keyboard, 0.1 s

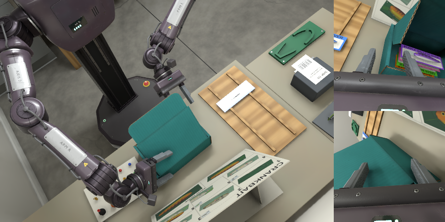R -164 966 276, 66 52 54, -11 78 -61, 85. L -103 957 498, 50 45 -74, -73 -25 -64, 54. Base. Camera 1067, -16 88 44, 98 17 0

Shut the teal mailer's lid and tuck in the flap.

L> d6 r10 w12 k1 j4
